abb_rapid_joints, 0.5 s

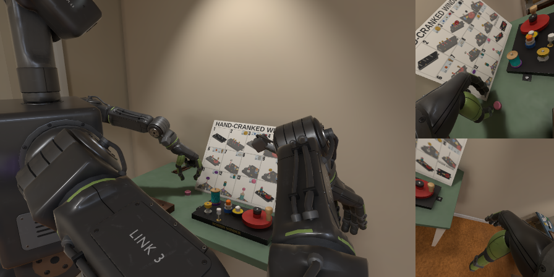R joints 40 76 -28 125 64 -79 42, 432 -331 968, -1 0 -100, 100 1 -1, 96, tips 15 -12 123, 21 106 124, 4 106 125, -13 107 122, -28 104 102. L joints 88 70 -101 119 60 -49 40, 460 254 875, 0 0 -100, -94 34 0, 34, tips 15 -22 124, 23 -71 125, 7 -72 126, -10 -41 66, -22 -39 59. Torso joints 377. Base. Camera 17 -589 1264, 52 82 -24, 85 -53 -1
T_ROB_R: MoveAbsJ [40.4,75.6,-28.2,125.2,64.1,-79.2,41.5], vmax, fine, tool0;
T_ROB_R: g_MoveTo 96.0;
T_ROB_R: Set_thumb [15.0,-12.1,123.1];
T_ROB_R: Set_index [21.1,105.7,124.2];
T_ROB_R: Set_middle [4.0,106.4,125.3];
T_ROB_R: Set_ring [-12.5,106.7,121.6];
T_ROB_R: Set_little [-28.1,104.4,102.2];
T_ROB_L: MoveAbsJ [87.9,69.9,-100.6,119.2,59.8,-48.8,40.5], vmax, fine, tool0;
T_ROB_L: g_MoveTo 34.3;
T_ROB_L: Set_thumb [15.1,-22.2,123.9];
T_ROB_L: Set_index [23.4,-71.1,125.2];
T_ROB_L: Set_middle [6.6,-71.8,125.8];
T_ROB_L: Set_ring [-9.6,-40.6,66.2];
T_ROB_L: Set_little [-21.5,-39.3,59.2];
Set_torso [377.2];
Set_base [0.0,0.0,0.0];

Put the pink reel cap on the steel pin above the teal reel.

T_ROB_R: MoveAbsJ [40.5,75.5,-28.3,125.1,64.0,-79.3,41.5], vmax, fine, tool0;
T_ROB_R: Set_thumb [14.9,-12.0,123.1];
T_ROB_R: Set_index [21.1,105.6,124.3];
T_ROB_R: Set_ring [-12.6,106.7,121.6];
T_ROB_R: Set_little [-28.2,104.3,102.2];
T_ROB_L: MoveAbsJ [84.0,70.2,-101.8,117.7,56.4,-44.8,40.5], vmax, fine, tool0;
T_ROB_L: g_MoveTo 34.5;
T_ROB_L: Set_thumb [15.2,-21.8,124.0];
T_ROB_L: Set_index [23.4,-71.2,125.2];
T_ROB_L: Set_middle [6.6,-71.7,125.8];
T_ROB_L: Set_ring [-9.6,-40.6,66.3];
T_ROB_L: Set_little [-20.8,-39.4,59.4];
Set_base [-0.1,0.0,0.0];
